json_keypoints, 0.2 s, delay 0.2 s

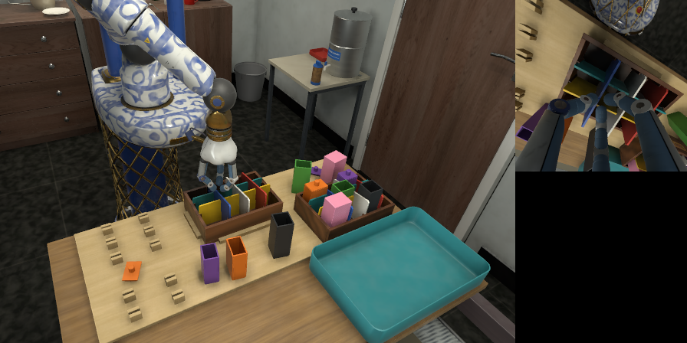R 459 57 126, 1 -2 -100, 3 100 -2, 12, tips 0 -14 147, 12 7 146, -12 7 146. Base. Camera 1154 -259 758, -67 42 -61, 49 87 6
{"arm": {"points": [458.2, 59.7, 245.9, 458.9, 41.6, 126.2, 459.7, 73.1, 125.6], "thumb": [0.0, -14.1, 146.6], "index": [11.9, 6.8, 146.0], "middle": [-11.6, 7.0, 146.4]}, "base": [0.0, 0.0, 0.000]}

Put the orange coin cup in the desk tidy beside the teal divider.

{"arm": {"points": [459.9, 56.5, 256.7, 464.7, 27.2, 137.2, 471.8, 82.7, 136.9], "thumb": [0.0, -28.5, 146.6], "index": [24.6, 14.5, 146.5], "middle": [-24.2, 14.3, 146.4]}, "base": [-0.1, 0.1, 0.000]}
